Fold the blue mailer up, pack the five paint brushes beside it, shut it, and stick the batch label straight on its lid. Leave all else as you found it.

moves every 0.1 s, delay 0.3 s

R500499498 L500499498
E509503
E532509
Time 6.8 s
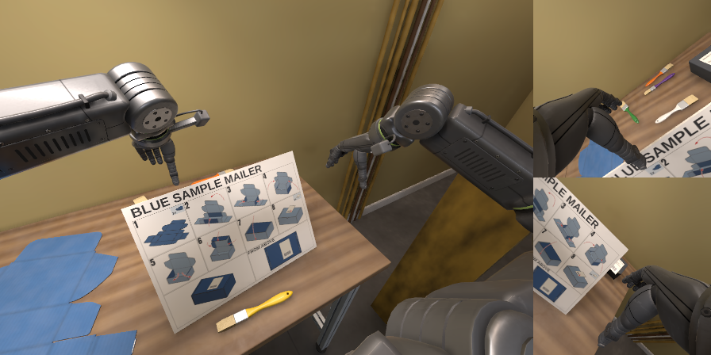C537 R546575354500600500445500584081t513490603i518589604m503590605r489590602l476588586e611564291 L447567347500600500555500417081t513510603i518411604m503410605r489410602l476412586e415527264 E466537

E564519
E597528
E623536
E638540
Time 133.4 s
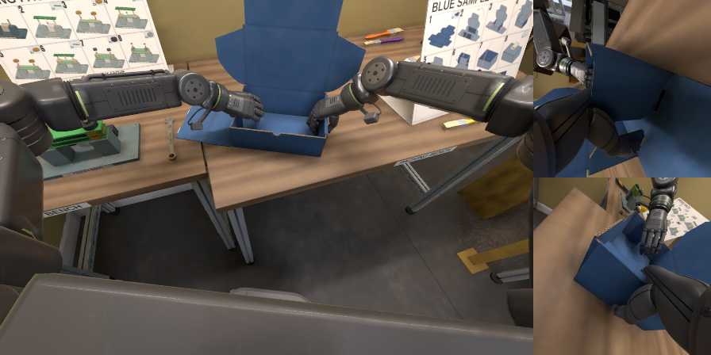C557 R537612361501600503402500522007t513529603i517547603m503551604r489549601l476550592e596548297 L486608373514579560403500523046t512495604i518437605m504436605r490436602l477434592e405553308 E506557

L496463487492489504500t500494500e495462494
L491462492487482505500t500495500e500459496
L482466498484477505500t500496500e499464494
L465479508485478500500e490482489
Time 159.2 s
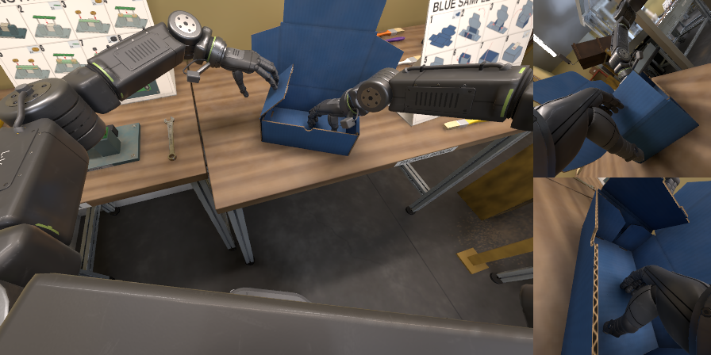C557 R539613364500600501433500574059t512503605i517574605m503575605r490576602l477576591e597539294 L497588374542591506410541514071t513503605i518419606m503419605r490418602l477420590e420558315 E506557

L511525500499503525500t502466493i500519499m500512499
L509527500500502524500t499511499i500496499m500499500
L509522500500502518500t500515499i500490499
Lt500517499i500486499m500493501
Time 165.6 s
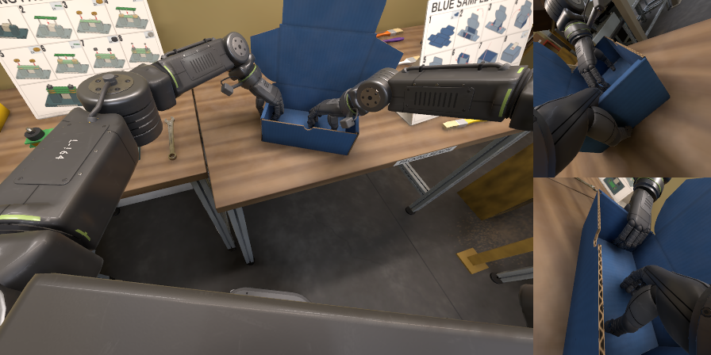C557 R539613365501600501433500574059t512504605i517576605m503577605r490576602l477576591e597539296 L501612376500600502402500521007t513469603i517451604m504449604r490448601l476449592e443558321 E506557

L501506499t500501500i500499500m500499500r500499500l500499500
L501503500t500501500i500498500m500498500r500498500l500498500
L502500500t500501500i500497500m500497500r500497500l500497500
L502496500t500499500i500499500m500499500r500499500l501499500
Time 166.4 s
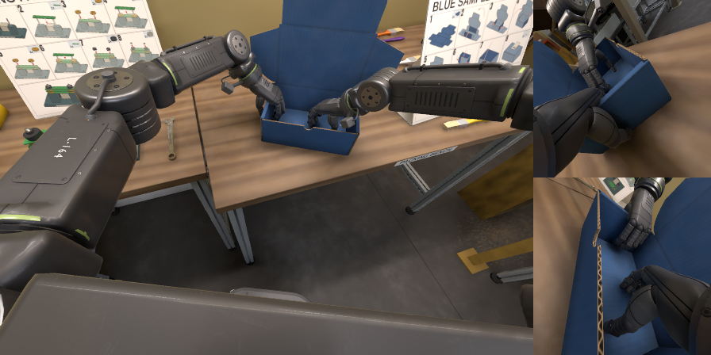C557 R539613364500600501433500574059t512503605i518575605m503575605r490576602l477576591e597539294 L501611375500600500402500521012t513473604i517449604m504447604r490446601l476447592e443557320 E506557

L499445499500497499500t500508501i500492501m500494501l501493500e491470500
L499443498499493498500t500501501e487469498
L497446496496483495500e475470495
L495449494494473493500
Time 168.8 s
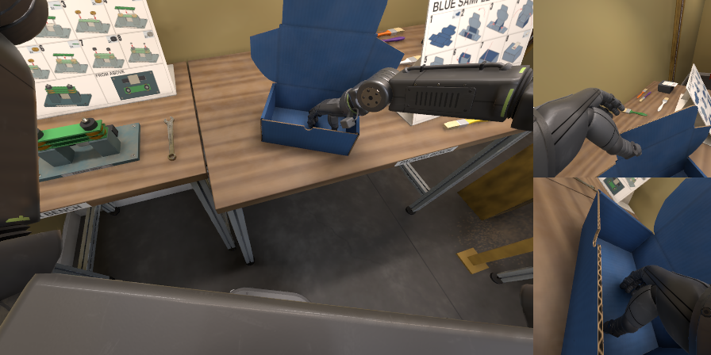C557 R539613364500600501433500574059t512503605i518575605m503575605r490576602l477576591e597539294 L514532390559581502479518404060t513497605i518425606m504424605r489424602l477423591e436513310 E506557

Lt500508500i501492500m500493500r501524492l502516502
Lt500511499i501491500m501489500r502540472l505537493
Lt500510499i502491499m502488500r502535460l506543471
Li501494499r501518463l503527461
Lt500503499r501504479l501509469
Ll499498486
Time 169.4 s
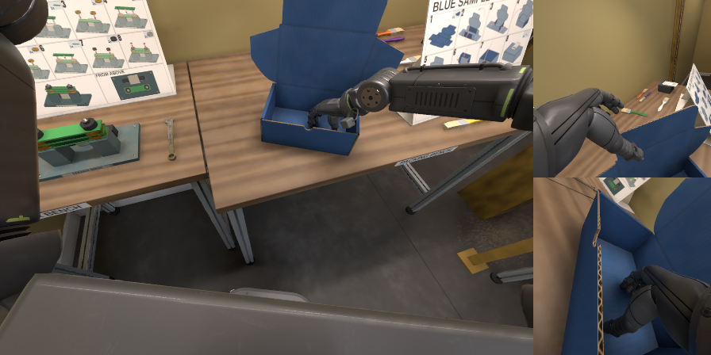C557 R539613364500600501432500574059t512503605i518575605m503575605r490576602l477576591e597539294 L514532390559581502479518404078t512506604i519415606m504416606r490457586l480450590e436513310 E506557

Ll501500496
L501501501t500493501i500506501m500505500r500500499l500499497
L502502501t500491502i500511501m500511500
L502503501t500492501m500511500
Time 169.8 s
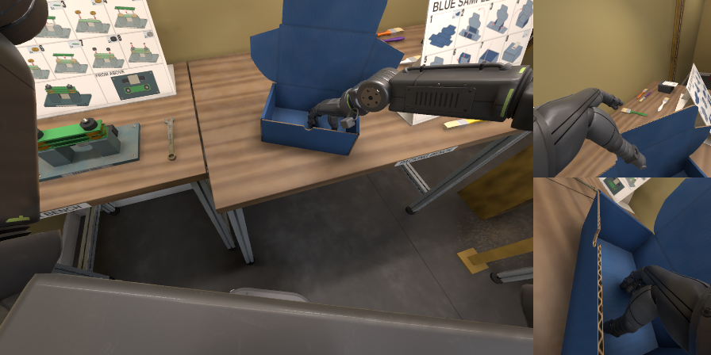C557 R539613364500600501432500574059t512503605i518575605m503575605r490576602l477576591e597539294 L514532390559581502479518404081t512510603i520412605m506410605r492466557l482467553e436513310 E506557

L503503501t500495500m500504500
L503504500t500497500i500499499m500504500
Li500497499m499500500
L502504500t500495501i500501500m500504500r500500499l501500499
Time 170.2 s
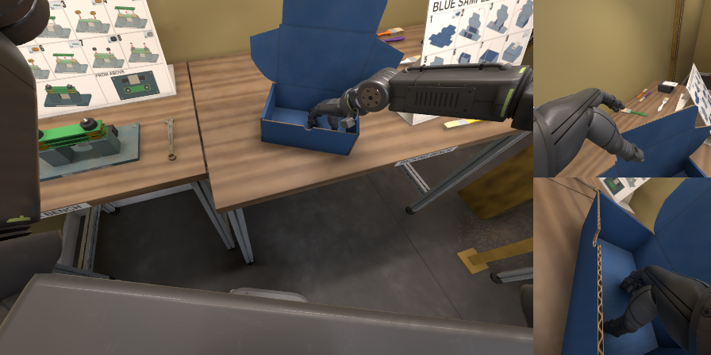C557 R539613364500600501432500574059t512503605i518575605m503575605r490576602l477576591e597539294 L514532390559581502479518404067t512502605i520424606m506421605r492466556l482467551e436513310 E506557

L502503501t500499500i500501500m500501500
L504505501t500494500i500507500m500507500
L505506501t500492500i500511500m500511500
L506508500t500491500i500511500m500512500r500500501
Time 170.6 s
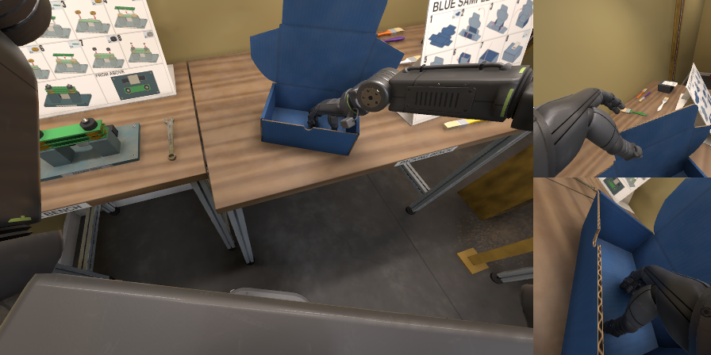C557 R539613364500600501432500574059t512503605i518575605m503575605r490576602l477576591e597539294 L515533390559581502479518404065t512499605i520422605m505422606r492466556l482467550e436513310 E506557

L506508500t500491500i500511500m500511500
L507508500t500492500i500505500m500506500
L507509501t500500499m500502499
L507509501t500494499i500505499m500505499r500499499
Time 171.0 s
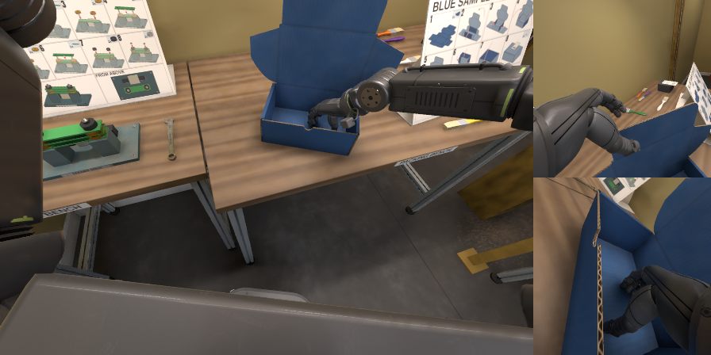C557 R539613364500600501432500574059t512503605i518575605m503575605r490576602l477576591e597539294 L517535390559581502479518404044t513490605i520434606m505434606r492467555l482467550e437514311 E506557

L506509501t500498500i500502500m500501500r500499500
L506509501t500496500i500503500m500502500
L507509501t501488498i500505499m500505499r500500498l500500499
L507509500t500499500i500499500m500499500r500501500l500501500
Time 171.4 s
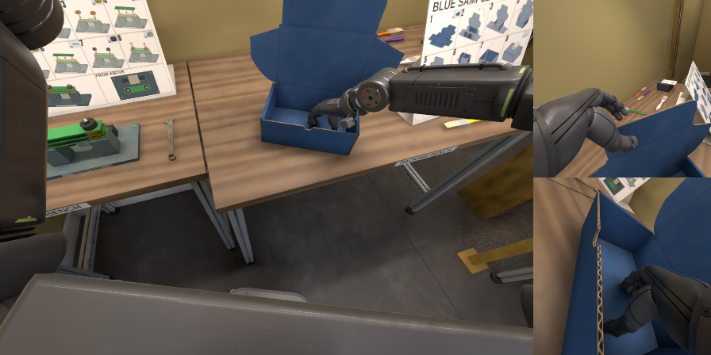C557 R539613364500600501433500574059t512503605i518575605m503575605r490576602l477576591e597539294 L519538390559581502479518404032t513485604i520440605m505440605r492466555l482467550e438515311 E506557

L507509500
L506508500t499499501i500503501m500503501r500500501l500500501
L506509501i500505500m500504500
L506509501499500500500t500495500i500506500m500505500
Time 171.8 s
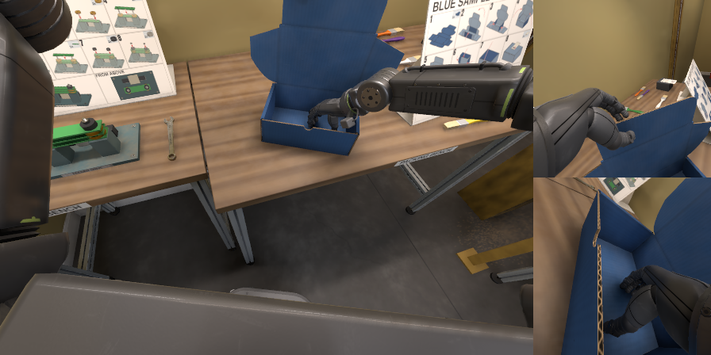C557 R539613364500600501432500574059t512503605i518575605m503575605r490576602l477576591e597539294 L521541390559581502479518404021t513477604i520443605m505443604r492466554l482467549e439515312 E506557

L506509501t500495500i500506500m500505500
Lt500495500i500506500m500505500
Lt500495500i500506500m500505500
Lt500495500i500506500m500505500
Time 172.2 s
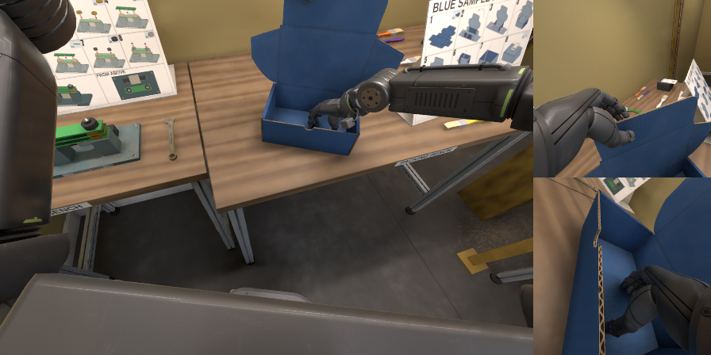C557 R539613364500600501433500574059t512503605i517575605m503575605r490576602l477576591e598539295 L521541391559581503479519404019t512477605i520445605m505445605r492466553l482467550e440516313 E506557

Lt500495500i500506500m500505500
Lt500495500i500506500m500505500
Lt500495500i500502499m500505500
Lt500497499i499504498m500501499
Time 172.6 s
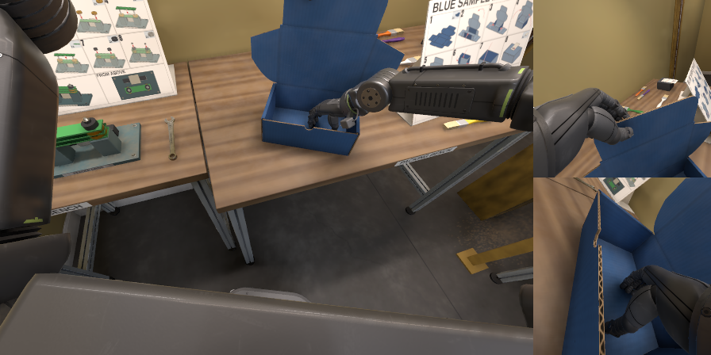C557 R539613364500600501433500574059t512503605i517574605m503575605r490576602l477576591e598539295 L521541391558581503479518404007t513471605i520452606m505451605r492466552l482467550e441516313 E506557

Lt501491496i498508497m500503497r500500502l500500499
Lt502484493i497511496m499506496r500499500l500500498
Lt502479491i497513495m499509496r500499498l501500498
Lt502480491m499507496l501500498
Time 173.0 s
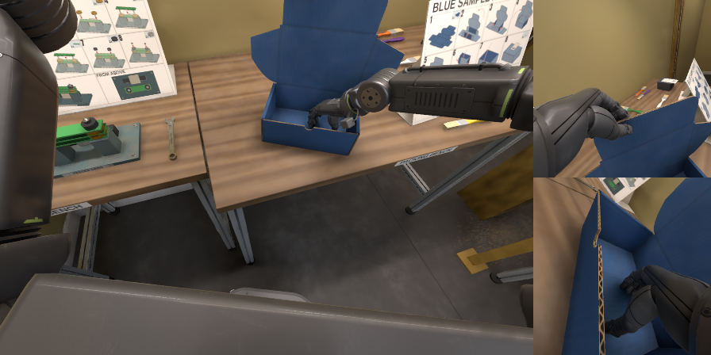C557 R539613364500600501433500574059t512503605i517574605m503575605r490576602l477576591e598539295 L521541391558581503479518404000t513468605i520454606m505455606r492466552l482467550e441515313 E506557

Lm500506497r500500498l501499498
hold
Lr500500498l500500498
Li497510496l500500498
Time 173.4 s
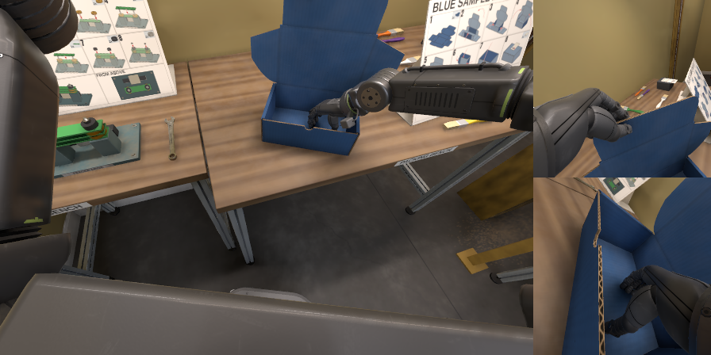C557 R539613364500600501433500574059t512503605i517574605m503575605r490576602l477576591e598539295 L522541391559581502479518404000t513467604i521456606m504457604r492464549l482467548e441516313 E506557

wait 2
Lm499505498l500499498
Le497512505
Le495520508
Le494526510
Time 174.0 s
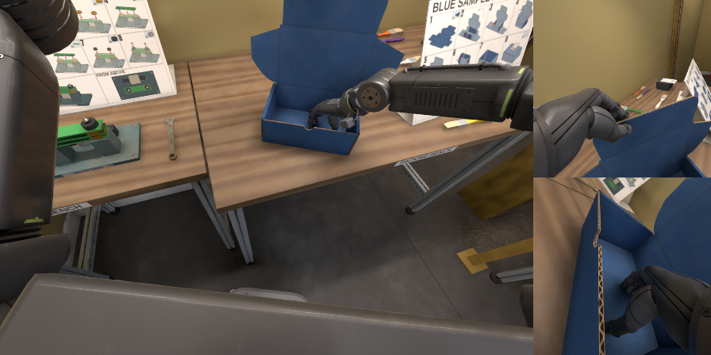C557 R539613364500600501433500574059t512503605i517574605m503575605r490576602l477576591e598539295 L522541391559581502479518404000t513467604i521457606m505457604r492463547l482466545e441516313 E506557

Le495529510
Le497530510
hold
hold
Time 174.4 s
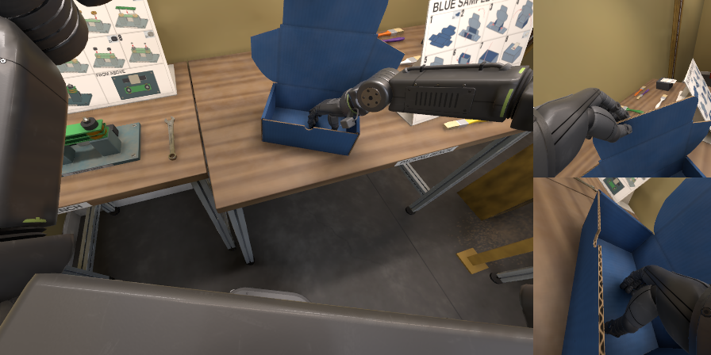C557 R539613364500600501433500574059t512503605i517574605m503575605r490576602l477576591e598539295 L522541391559581502478518404000t513467604i521456606m504457604r492463547l482465543e439521315 E506557

hold
hold
L504507498507500498500
L503507495514499497500
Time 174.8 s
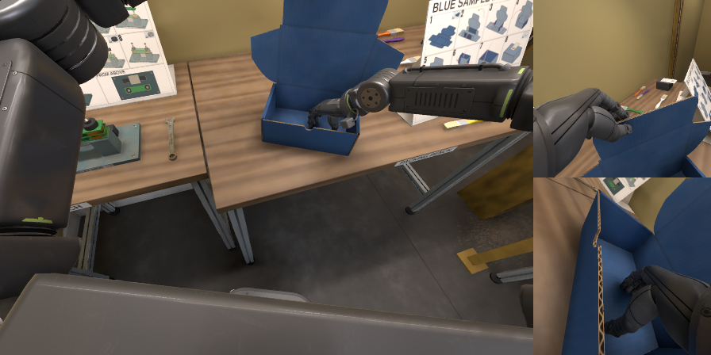C557 R539613364500600501433500574059t512503605i517574605m503575605r490576602l477576591e598539295 L522542391559581502479518404000t513467604i521456606m504457604r492463547l482465543e438528317 E506557

L502508492520499495500i496511495m500504498
L502509490521500495500
L502510489522501495500
L502512488521501495500
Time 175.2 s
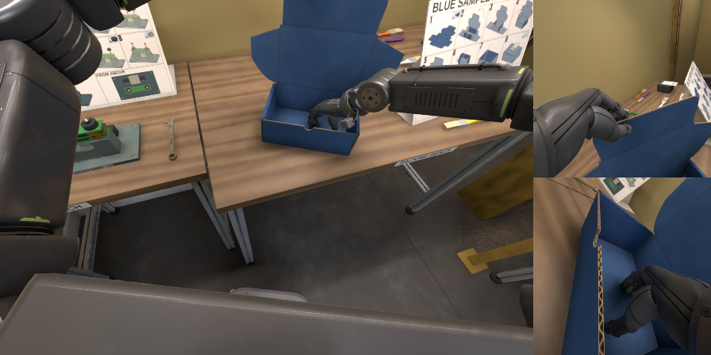C557 R539613364500600501433500574059t512503605i517574605m503575605r490576602l477576591e597539295 L521542390560579511480528406000t513467604i521456606m504457604r492463547l482465543e432527316 E506557

L502514487521501495500m500507496
L502516486521501494500
L502520484521501494500
L501523483520500494500
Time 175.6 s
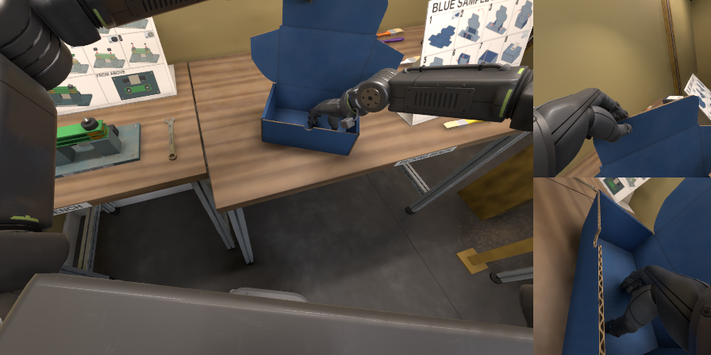C557 R539613364500600501433500574059t512503605i517575605m503575605r490576602l477576591e597539295 L521542386564570530481553417000t513466604i520455606m504457604r492463547l482465543e424533315 E506557

L501525484517500494500
L501526486513501495500
L502527489512501496500e496548493
L502529491513501496500e499548491
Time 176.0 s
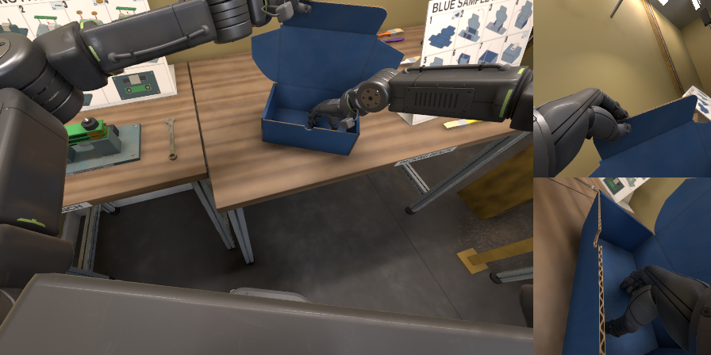C557 R539613364500600501433500574059t512503605i517574605m503575605r490576602l477576591e598539295 L520546381568557546484573433000t513465604i520455606m505455605r492464547l482465543e418551315 E506557

L503530494514500496500e503551489
L503530497513500497500t504480491i498509496e506550488
L503523499e507537491
L503515500504501499500e504521494
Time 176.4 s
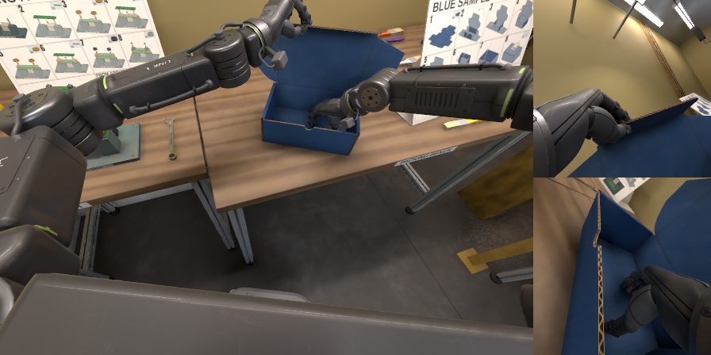C557 R539613364500600501433500574059t512503605i517574605m503575605r490576602l477576591e598539295 L519553377571546554488583446000t511466604i519457605m505454605r492464547l482465543e417567312 E506557

Le503508498
Lt507480491
hold
L504505502
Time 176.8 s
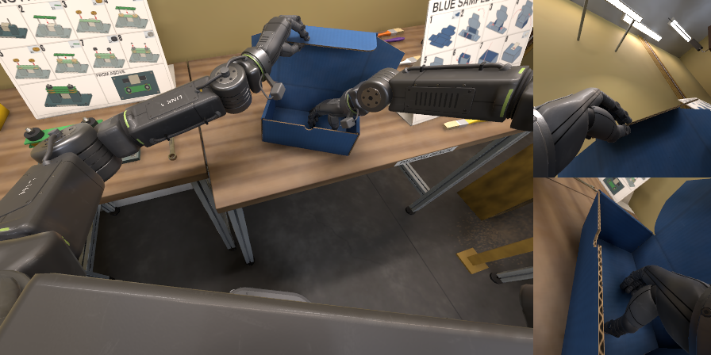C557 R539613364500600501433500574059t512503605i517574605m503575605r490576602l477576591e597539295 L519559376572537559491589455000t510467604i520457605m506450606r492464547l482465543e418577309 E506557

R502502498r500501500 L504497503494500502500t508471484i497513494m498520489
R502485498t501498500i500503500m501503501r500503500l500503499 L505484506487500504500t509467480i496515492m498522487
R505464496t501496500i501505500m501505501r500504500l500505498 L506473509480500505500t505482493i498508497m499512495
R509442490t500495500i500505500r500504500e515474482 L505468511477500506500t500501500i499500500m500499500
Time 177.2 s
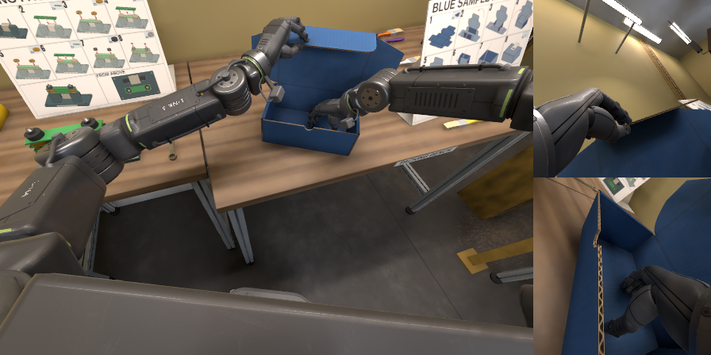C557 R539613364500600501433500574059t512503605i517574605m503575605r490576602l477576591e598539295 L519559376572537559491589456000t510466604i520457605m506450606r492464547l482465543e418576310 E506557

R516434484r500503500e519472476 L502470510479500506500t499502500i500499500m500497500
R523437481e522476472 L501477508484500505500t499503500i500498500m500495501
R533449482e525487470 L500486507490500503500t499502500i500498500m500496501
R545463485e527497469 L500492505494500502500t500503500i500497500m500496501
